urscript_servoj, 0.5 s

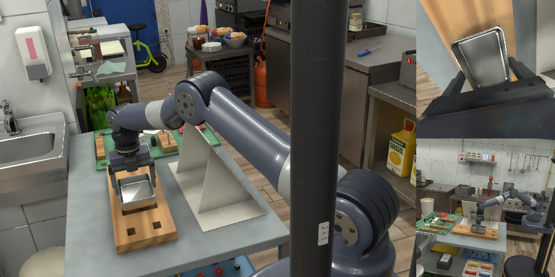R joints -30 73 32 0 74 31, 631 334 937, 1 1 -100, -1 -100 -1, 99. Torso joints 585. Base. Camera -397 360 1556, 87 -22 -43, -29 -95 -8
servoj([-0.5277, 1.2674, 0.5653, 0.0009, 1.2901, 0.5367])
rq_move(25)
set_torso([0.585])
set_base([0.000, 0.000, 0.0000])

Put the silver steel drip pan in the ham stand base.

servoj([-0.5173, 1.2285, 0.6490, 0.0336, 1.1849, 0.5156])
rq_move(43)
